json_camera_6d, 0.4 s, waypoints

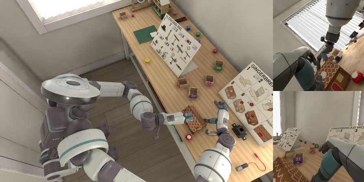R 473 131 1133, -15 -17 97, 55 -83 -6, 114, tips 21 -9 153, 30 125 155, 6 125 154. L 309 166 1082, 74 4 67, -64 31 70, 24, tips 24 -27 133, 25 -88 135, 9 -54 93. Base. Camera 1915, -9 -52 -85
{"right": {"position": [0.473, 0.131, 1.133], "rotation": [-0.821, -0.528, -0.218, 0.551, -0.833, -0.056], "gripper": 0.114, "thumb": [0.021, -0.009, 0.153], "index": [0.030, 0.125, 0.155], "middle": [0.006, 0.125, 0.154]}, "left": {"position": [0.309, 0.166, 1.082], "rotation": [0.176, 0.951, -0.255, -0.644, 0.307, 0.701], "gripper": 0.024, "thumb": [0.024, -0.027, 0.133], "index": [0.025, -0.088, 0.135], "middle": [0.009, -0.054, 0.093]}, "base": [0.000, 0.000, 0.000]}

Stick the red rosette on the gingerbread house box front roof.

{"right": {"position": [0.473, 0.131, 1.133], "rotation": [-0.820, -0.529, -0.218, 0.551, -0.832, -0.055], "gripper": 0.115, "thumb": [0.021, -0.010, 0.153], "index": [0.030, 0.125, 0.155], "middle": [0.006, 0.125, 0.155]}, "left": {"position": [0.292, 0.180, 1.067], "rotation": [0.038, 0.999, 0.004, -0.633, 0.021, 0.774], "gripper": 0.024, "thumb": [0.025, -0.027, 0.133], "index": [0.024, -0.089, 0.136], "middle": [0.009, -0.054, 0.093]}, "base": [0.000, 0.000, 0.000]}
